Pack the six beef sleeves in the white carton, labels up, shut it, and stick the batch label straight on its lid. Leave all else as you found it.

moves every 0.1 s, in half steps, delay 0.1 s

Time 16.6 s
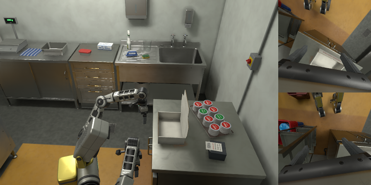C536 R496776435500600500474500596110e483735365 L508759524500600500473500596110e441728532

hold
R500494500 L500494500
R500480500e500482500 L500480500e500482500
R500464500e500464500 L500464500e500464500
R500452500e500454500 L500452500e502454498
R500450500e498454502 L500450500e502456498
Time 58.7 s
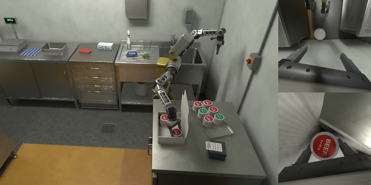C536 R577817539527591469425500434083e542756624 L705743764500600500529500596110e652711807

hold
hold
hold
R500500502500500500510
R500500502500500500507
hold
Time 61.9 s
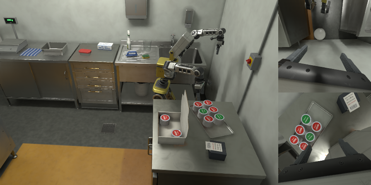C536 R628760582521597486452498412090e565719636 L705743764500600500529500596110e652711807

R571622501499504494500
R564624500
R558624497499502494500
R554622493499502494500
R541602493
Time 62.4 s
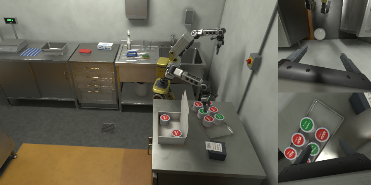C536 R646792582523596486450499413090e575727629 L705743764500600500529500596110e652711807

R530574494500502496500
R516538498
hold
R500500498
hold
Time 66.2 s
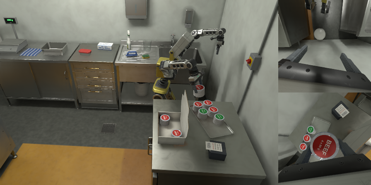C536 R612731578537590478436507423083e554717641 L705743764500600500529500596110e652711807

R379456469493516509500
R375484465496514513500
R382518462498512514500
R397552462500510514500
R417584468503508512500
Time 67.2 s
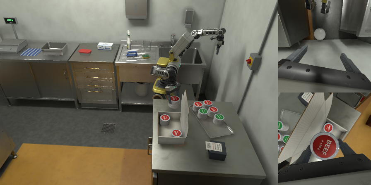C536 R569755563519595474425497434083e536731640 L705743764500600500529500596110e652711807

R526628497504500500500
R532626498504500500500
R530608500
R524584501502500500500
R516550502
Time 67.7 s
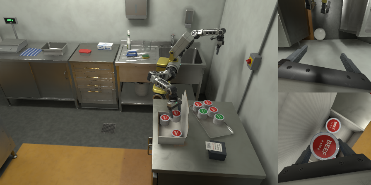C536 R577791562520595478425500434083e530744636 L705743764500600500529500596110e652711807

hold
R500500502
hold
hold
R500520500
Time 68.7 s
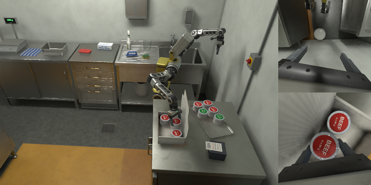C536 R578811562520596478425500434083e530748635 L705743764500600500529500596110e652711807

R500544498
R500536500
R500520502
hold
hold
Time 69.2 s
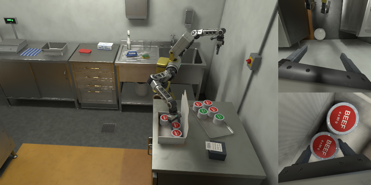C536 R578819561520595478425500434083e531749633 L705743764500600500529500596110e652711807

hold
R500502500500500502510
R500502500500500502507
hold
hold
R500494500
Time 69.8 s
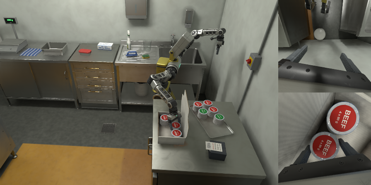C536 R578819561519596478425500434090e531749633 L705743764500600500529500596110e652711807

R500474500
R498450500
R495430507502498500500e491490511
R490420517502496500500
R479424545504496501500
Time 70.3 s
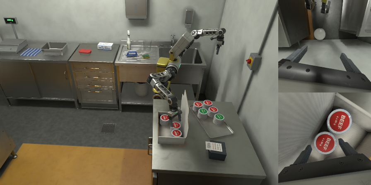C536 R577805563520596479426500433090e529747636 L705743764500600500529500596110e652711807

R469434576504494503500
R465444605506490503500
R469452623508488503500e444478587
R484460635508488503500e441514578
R501468639509488505500e445550557
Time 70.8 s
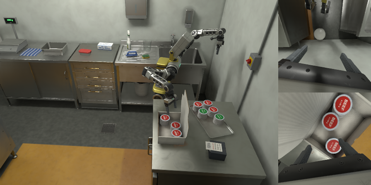C536 R570790590518597485432501427090e516741655 L705743764500600500529500596110e652711807

R525478636509488507500e461558529
R546488629509488509500e483528512
R573496616507490509500e509492489
R595504603505492509500
R613512583503494508500
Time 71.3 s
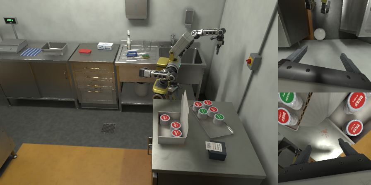C536 R584787622511599491439500421090e513745657 L705743764500600500529500596110e652711807

R623518567501496506500
R631524552500496502500
R632526542502494498500
R612524528501494496500
R587520516501496496500
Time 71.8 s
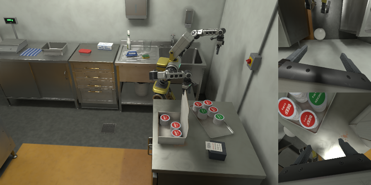C536 R615792635508599491443497418090e539740632 L705743764500600500529500596110e652711807

R572516509501498496500
R570516510500496496500
R571518507500496496500e569504471
R571518503e565482486
R571518503501498496500
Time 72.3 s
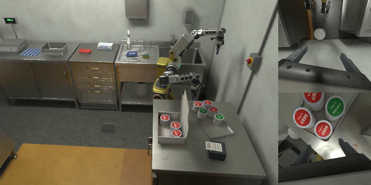C536 R634797637511599491445498417090e558741623 L705743764500600500529500596110e652711807

R577522505500496496500
R599528502500494496500
R615536500499494494500
R603534499
R574524499500498496500
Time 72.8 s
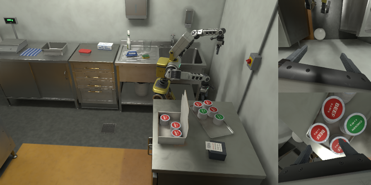C536 R658805638513599491448499414090e583730627 L705743764500600500529500596110e652711807

R540512499
hold
hold
hold
hold
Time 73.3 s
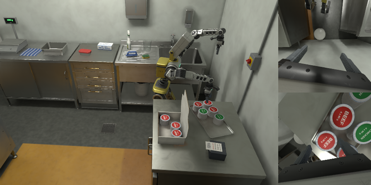C536 R663806638515598491449500414090e588729629 L705743764500600500529500596110e652711807

hold
R500500498
hold
R500500498
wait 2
R500528496500500500506
R497554494
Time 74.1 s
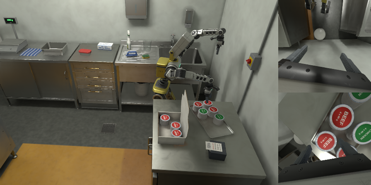C536 R663808637515598491449500414094e589730628 L705743764500600500529500596110e652711807

R498564496
R500554498
R500532500
hold
R498502500
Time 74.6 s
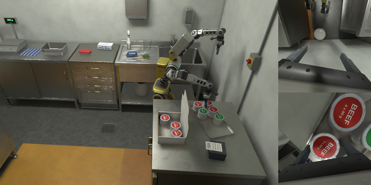C536 R663819637515598491449500414096e592733627 L705743764500600500529500596110e652711807

hold
R500500500500500500484
hold
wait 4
R500496500
R500478500
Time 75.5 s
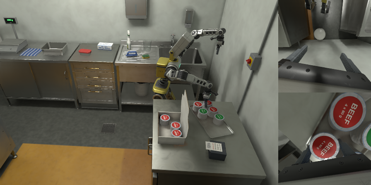C536 R663819637515598491449500414083e592733627 L705743764500600500529500596110e652711807

R502454500
R502428500
R496412502500502500500e472482505
R485408506496508502500
R469412512495516505500
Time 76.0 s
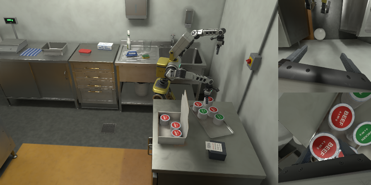C536 R662804637514599491448499415083e586728629 L705743764500600500529500596110e652711807

R440426520491526505500
R412442523489532505500
R385458518487538508500
R373472514487544508500
R366482505491548505500e400516504
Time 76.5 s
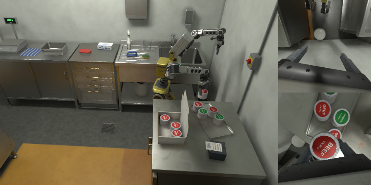C536 R641788641505597478427489433083e568721634 L705743764500600500529500596110e652711807

R365488497495552505500
R376494491498550502500e398558490
R390498487500546500500e402550508
R397500482504544500500e398530537
R398500476508546499500e394520557
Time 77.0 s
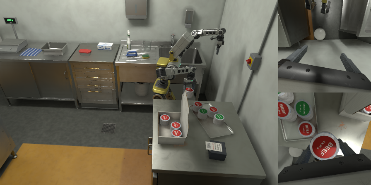C536 R609786639494597476405487470083e540732636 L705743764500600500529500596110e652711807

R395500469512548497500e396522571
R390502457514552496500
R386502444512556497500e418528583
R389504431510558497500e440530566
R395504418506556497500e461522547
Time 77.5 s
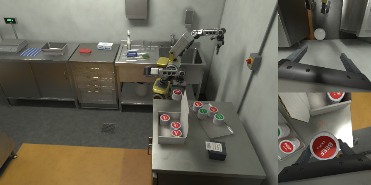C536 R581786628490599491402491515083e516740655 L705743764500600500529500596110e652711807

R406508405500552500500
R418510393496548500500
R433512383492544501500
R444514376488538501500
R460516370488532501500e530508446
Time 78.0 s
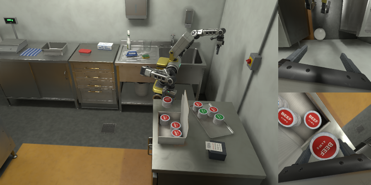C536 R560789602489599495418493556083e516741655 L705743764500600500529500596110e652711807

R474518368488526499500
R486522367490522501500
R492522374490518501500
R497518398492512501500
R499512428494508501500
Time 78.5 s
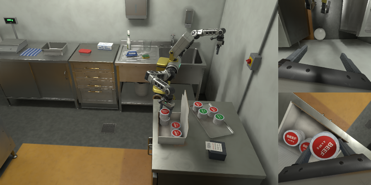C536 R555794571488599491430498572083e526744640 L705743764500600500529500596110e652711807

R499504462
R498500486
hold
hold
R500522498
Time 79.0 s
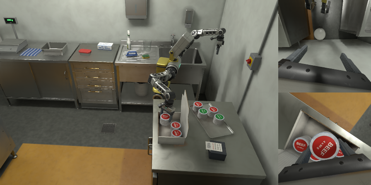C536 R555796562487599489433500574083e532747634 L705743764500600500529500596110e652711807

R500546498
R502562502e494520497
R504564503
R506560503
R504552503
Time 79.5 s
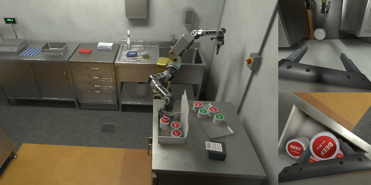C536 R555810562487599489433500574083e531751633 L705743764500600500529500596110e652711807

R504544503
R502536502
R500520500
hold
hold
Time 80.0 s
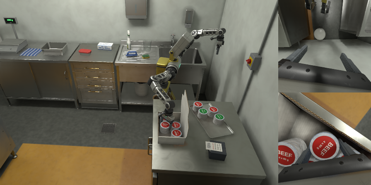C536 R556820562487599489433500574083e531752632 L705743764500600500529500596110e652711807

R500500500500500500510
R500500500500500500507
hold
hold
R500488500
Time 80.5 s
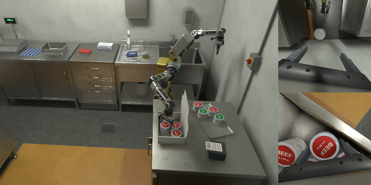C536 R556820562487599489433500574090e531752632 L705743764500600500529500596110e652711807

R500466500
R498438502
R501410506500500496500e492482513
R504392520499500492500e483480522
R507384539499498490500e476472533
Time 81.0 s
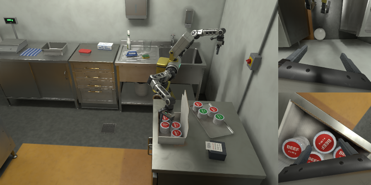C536 R556804563489599488433501574090e529748635 L705743764500600500529500596110e652711807

R513386559499496488500e469468544
R519392572498496484500e466472549
R526400583498496482500e464478551
R533410591498496482500
R542420598498494480500
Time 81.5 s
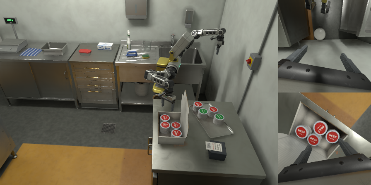C536 R561775581502599486431512572090e521741648 L705743764500600500529500596110e652711807

R553430602499490478500
R563444605500488482500
R577462603500486486500
R590484596503484494500
R601506584507482505500e531476474
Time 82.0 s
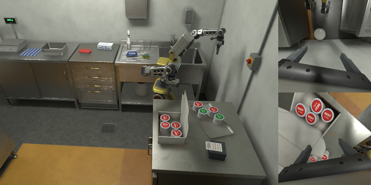C536 R577760608518597485427524564090e517738656 L705743764500600500529500596110e652711807

R611528567512484515500
R615546548514484518500
R615558532516486518500
R615568520516490514500
R616572508515492508500
